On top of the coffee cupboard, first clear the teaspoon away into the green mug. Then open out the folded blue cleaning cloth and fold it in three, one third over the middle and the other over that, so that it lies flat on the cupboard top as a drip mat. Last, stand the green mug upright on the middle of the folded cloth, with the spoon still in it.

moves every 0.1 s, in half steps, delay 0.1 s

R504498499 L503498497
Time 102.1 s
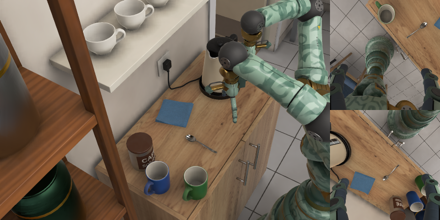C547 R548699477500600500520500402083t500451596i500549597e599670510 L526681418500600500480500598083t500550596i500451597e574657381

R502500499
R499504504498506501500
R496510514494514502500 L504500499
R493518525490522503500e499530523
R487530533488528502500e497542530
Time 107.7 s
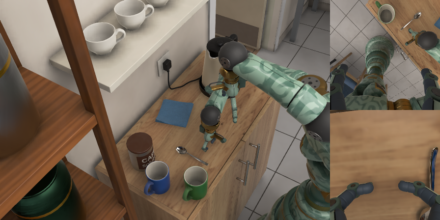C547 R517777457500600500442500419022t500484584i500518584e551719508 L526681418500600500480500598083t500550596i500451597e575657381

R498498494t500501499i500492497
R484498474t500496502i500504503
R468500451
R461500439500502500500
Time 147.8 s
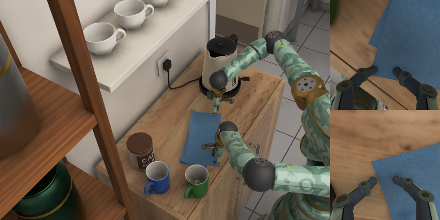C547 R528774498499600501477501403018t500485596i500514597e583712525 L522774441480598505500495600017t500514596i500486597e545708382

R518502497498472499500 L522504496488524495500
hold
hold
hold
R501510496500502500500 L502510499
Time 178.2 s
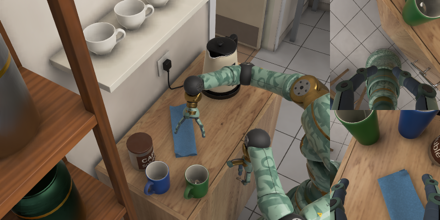C547 R500750447488583446402501522083t500451596i500549597e552735505 L537740400483598497481500598017t500514597i500486597e556703340

R519492402492496502500
R517492405492496502500
R515494418494498502500
R511494438496498501500
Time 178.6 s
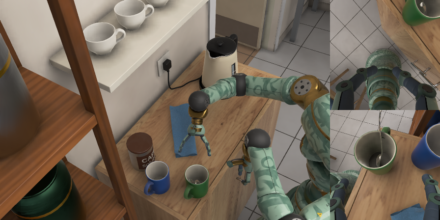C547 R503749429489580441402500519083t500451596i500549597e547739497 L537740400483598497481500598017t500514597i500486597e556703340

R507496467
R505498488
hold
hold
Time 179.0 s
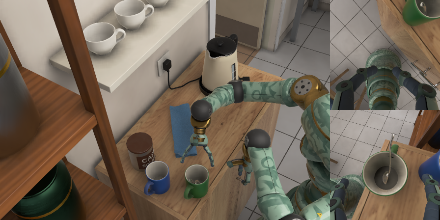C547 R504748420489579440402500518083t500451596i500549597e544740492 L537740400483598497481500598017t500514597i500486597e556703340

R501512496
R500528492
R500542485
R499548484
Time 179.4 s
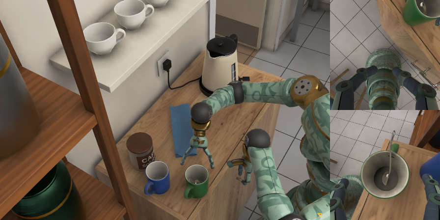C547 R504751419489579440402500518083t500451596i500549597e544742491 L537740400483598497481500598017t500514597i500486597e556703340

R499544484
R500538485
R501528489
R500518492
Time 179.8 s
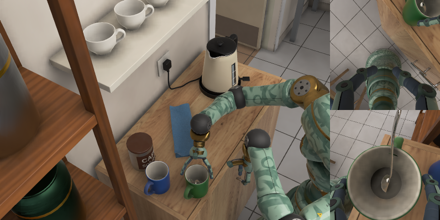C547 R504761416489579440402500518083t500451596i500549597e546746489 L537740400483598497481500598017t500514597i500486597e556703340

R501510496
Rt500501501
L502500499
hold
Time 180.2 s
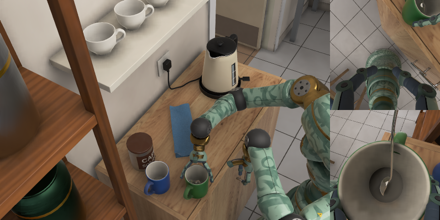C547 R503764415489579440402500518083t500449596i500550596e546747488 L537740400483598497481500598017t500514597i500486597e556703340

Rt500502501
hold
Rt500502502i500498501
hold
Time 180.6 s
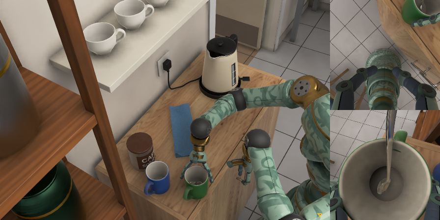C547 R503764415489579440402500518083t500450596i500550596e546747488 L537741400483598497481500598017t500514597i500486597e556703340

Rt500503501
Rt500511503i500486504
Ri500485504
Rt500506501
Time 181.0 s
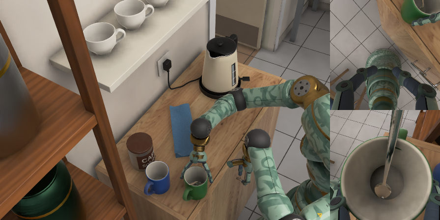C547 R503764415489579440402500518083t500453598i500548597e546747488 L537741400483598497481500598017t500514597i500486597e556703340

Rt500504501i500491502
Rt500506501i500489502
Rt500508502i500488502
Rt500510501i500486501
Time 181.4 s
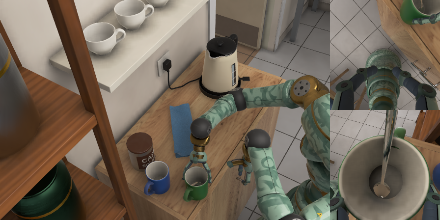C547 R503764415489579440402500518075t500456598i500542599e546747488 L537741400483598497481500598017t500514597i500486597e556703340

Rt500512501i500484501
Rt500514501i500481501
Rt500516501i500478500
Rt500517501i500476500
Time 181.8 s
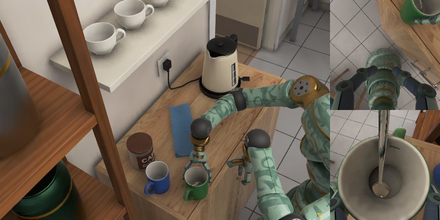C547 R503764415489579440402500518073t500458597i500541598e546747488 L537741400483598497481500598017t500514597i500486597e556703340

Rt500518501i500474499
R502496499t500519501i500472499
R502490499t500520501i500470499
R502476506t500521501i500467498
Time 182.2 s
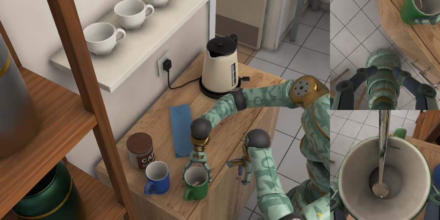C547 R503764415489579440402500518072t500459597i500541598e546747488 L537741400483598497481500598017t500514597i500486597e556703340

R501460516t500522500i500465497
R498452534t500524500i500464497
R495454552498498501500t500525500i500462496
R492466569498496501500t500526500i500460495
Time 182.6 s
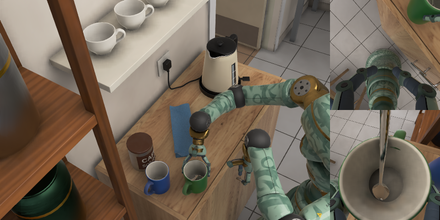C547 R503757419489579440402500518071t500459597i500541598e546744491 L537741400483598497481500598017t500514597i500486597e556703340

R489482587500494500500t500527499i500458494
R488494598500492500500t500528499i500456493
R486498598500490500500t500530498i500455492
R485500596500490500500t500531498i500453491
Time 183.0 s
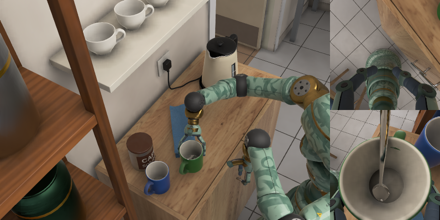C547 R499753440492579439401500513071t500459597i500541598e552738503 L537741401483598497481500598017t500514597i500486597e556703340

R487502594500492500500t500532497i500451489
R488504591501492502500t500533497i500450488e515480523
R489506589501490502500e509482516
R491508586500490500500e502488508
